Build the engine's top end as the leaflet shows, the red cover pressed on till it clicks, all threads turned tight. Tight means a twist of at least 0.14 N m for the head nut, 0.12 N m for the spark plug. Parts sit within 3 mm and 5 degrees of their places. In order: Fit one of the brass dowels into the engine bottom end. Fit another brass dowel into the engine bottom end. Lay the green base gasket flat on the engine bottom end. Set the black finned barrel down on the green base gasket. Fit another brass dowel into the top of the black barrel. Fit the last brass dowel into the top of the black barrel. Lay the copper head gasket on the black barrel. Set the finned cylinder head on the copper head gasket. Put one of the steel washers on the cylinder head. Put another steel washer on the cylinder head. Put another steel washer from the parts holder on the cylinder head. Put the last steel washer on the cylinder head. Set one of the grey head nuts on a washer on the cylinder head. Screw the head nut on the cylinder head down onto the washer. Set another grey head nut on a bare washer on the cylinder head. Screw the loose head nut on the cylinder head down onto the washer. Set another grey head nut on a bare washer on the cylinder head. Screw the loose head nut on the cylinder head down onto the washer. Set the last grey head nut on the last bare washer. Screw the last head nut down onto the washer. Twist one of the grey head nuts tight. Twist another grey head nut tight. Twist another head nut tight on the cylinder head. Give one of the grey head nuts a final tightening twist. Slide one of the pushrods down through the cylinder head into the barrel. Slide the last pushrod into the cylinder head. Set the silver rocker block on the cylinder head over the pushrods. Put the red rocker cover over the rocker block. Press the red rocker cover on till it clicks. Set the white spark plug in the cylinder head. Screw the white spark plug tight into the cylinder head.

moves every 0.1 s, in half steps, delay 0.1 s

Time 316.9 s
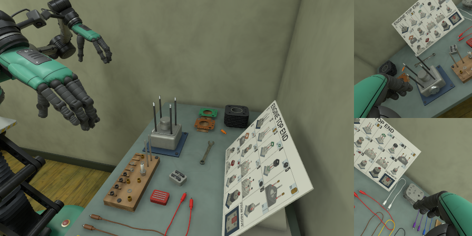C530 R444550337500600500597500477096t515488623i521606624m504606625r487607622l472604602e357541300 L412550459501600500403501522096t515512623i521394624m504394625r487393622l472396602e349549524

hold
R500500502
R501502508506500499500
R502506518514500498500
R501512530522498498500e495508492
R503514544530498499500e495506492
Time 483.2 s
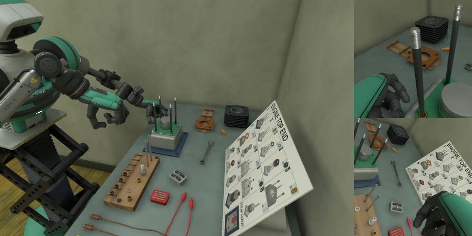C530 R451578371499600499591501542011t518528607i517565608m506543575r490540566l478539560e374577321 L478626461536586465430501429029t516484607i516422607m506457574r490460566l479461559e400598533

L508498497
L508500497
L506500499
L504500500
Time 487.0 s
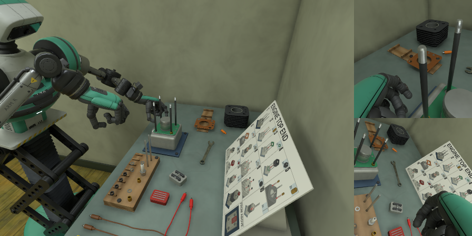C530 R451578371499600499591501542011t518528607i517565608m506543575r490540566l478539560e374577321 L477622462536587466429501429056t518497621i517404623m505447607r489460592l480464575e401596535

Lt499511500i503495500m500463510r499442518l492440519
Lt499504499m500482500r500469501l497462500
Lr500489498l500485495
Ll500492496
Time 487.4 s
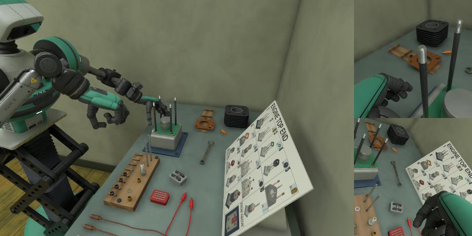C530 R451578371499600499591501542011t518528607i517565608m506543575r490540566l478539560e374577321 L477622462536587466429501429096t516512623i521394624m504397626r488396623l472402606e401596535

hold
hold
hold
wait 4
L500474500500504502500
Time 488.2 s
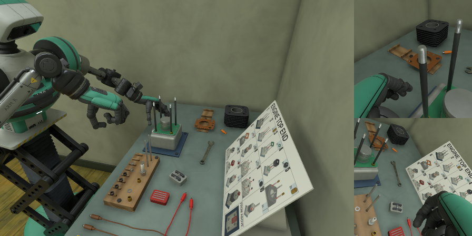C530 R451578371499600499591501542011t518528607i517565608m506543575r490540566l478539560e374577321 L477622462536587466429501429096t515512623i521394624m504394625r487393622l472396602e401596535

L500448500504508502500
L498430498510518501500
L495426492514528502500
L497430492517534504500
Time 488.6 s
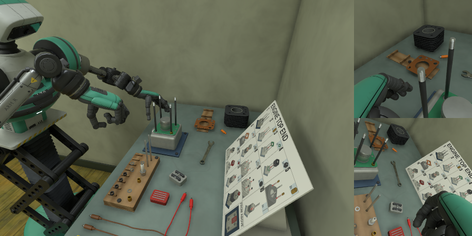C530 R451578371499600498591501542011t518528607i517565608m506543575r490540566l478539560e374577321 L476613462533588466425503434096t515512623i521395624m504394625r487393622l472396602e403593535

L495436490517536504500
L495442490517536504500e519466506
L495446490519534504500
L497448488519534504500
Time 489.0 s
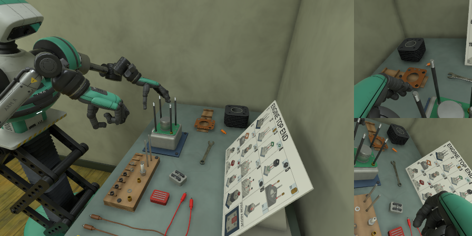C530 R451578371499600498591501542011t518528607i517565608m506543575r490540566l478539560e374577321 L475600460523593470411507455096t515512623i521395624m504394625r487393622l472396602e407587536

L496450484517534504500
L496454478515534504500
L495458474514534502500
L497464470516536502500
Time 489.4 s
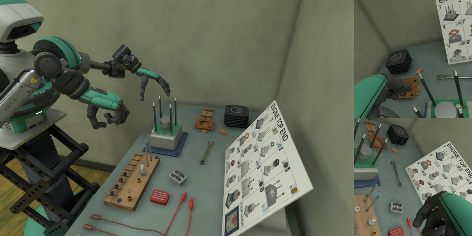C530 R451578371499600498591501542011t518528607i517565608m506543575r490540566l478539560e374577321 L474589457513597478402509480096t515512623i521395624m504394625r487393622l472396602e412583534

L496468468517536504500
L496472464515534504500
L494476460514534502500
L491480459514536502500
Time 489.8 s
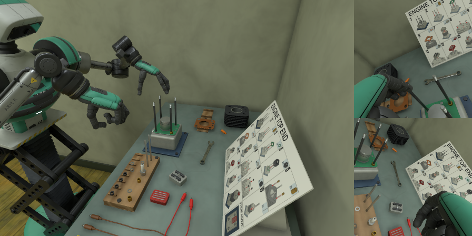C530 R451578371499600498591501542011t518528607i517565608m506543575r490540566l478539560e374577321 L472583451506599486400507506096t515512623i521395624m504394625r487393622l472396602e418580528

L491482459514534502500
L492484461512532503500
L494488466510528503500
L496492478508520501500
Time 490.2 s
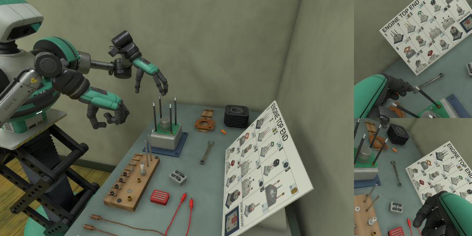C530 R451578371499600498591501542011t518528607i517565608m506543575r490540566l478539560e374577321 L471579443502600496405503531096t515512623i521395624m504394625r487393622l472396602e424578520

L496494486506514501500
hold
hold
hold
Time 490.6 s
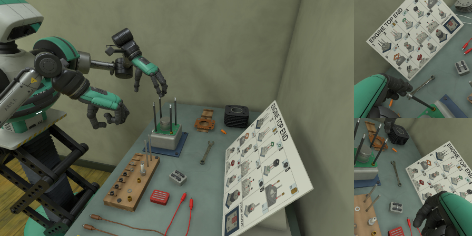C530 R451578371499600498591501542011t518528607i517565608m506543575r490540566l478539560e374577321 L470578439500600501409500542096t515512623i521395624m504394625r487393622l472396602e426577517

hold
B501501499
B505506496
B511515490
B518526483
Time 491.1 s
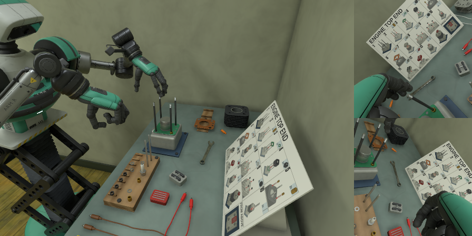C530 R451578371500600499591501541011t518528607i517565608m506543575r490540566l478539560e374577321 L471577439501600501409501542096t515512623i521395624m504394625r487393622l472396602e428577517

B525535476
B532541472
B536546468
B538550465
